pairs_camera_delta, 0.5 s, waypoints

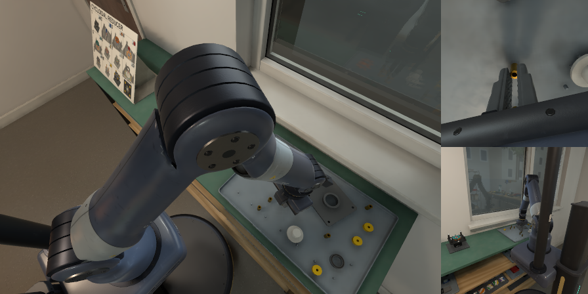R 202 172 649, 7 51 86, 44 75 -49, 10. Base. Camera 691, -7 -51 -86

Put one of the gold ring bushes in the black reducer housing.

position x=-22 y=-45 z=-18 rotation rx=+0.1 ry=+0.1 rz=-0.1 grip=-10 | base forward=+0 left=+0 turn_left=+0.0
